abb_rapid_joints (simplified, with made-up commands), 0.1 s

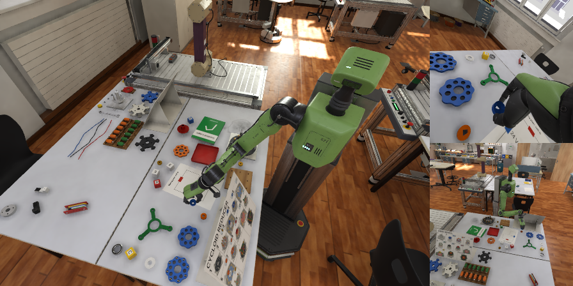R joints 8 26 112 -93 46, 489 -345 841, 0 0 -100, 72 -69 -1, 15, tips 15 26 124, 16 68 125, 7 44 63, -10 43 56. Torso joints 686. Base. Camera 821 1 1789, -55 -39 -74, -60 80 3
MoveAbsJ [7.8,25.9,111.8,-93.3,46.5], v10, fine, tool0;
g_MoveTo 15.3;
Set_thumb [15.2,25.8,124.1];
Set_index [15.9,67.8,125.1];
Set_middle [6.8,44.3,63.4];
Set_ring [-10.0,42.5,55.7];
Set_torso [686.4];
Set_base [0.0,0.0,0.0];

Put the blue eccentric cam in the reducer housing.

MoveAbsJ [7.3,26.2,112.4,-93.3,46.9], v80, fine, tool0;
g_MoveTo 0.4;
Set_thumb [17.2,36.8,122.1];
Set_index [15.9,57.8,123.1];
Set_middle [6.8,45.3,62.4];
Set_ring [-10.0,43.5,55.7];
Set_base [-10.4,0.1,-1.7];
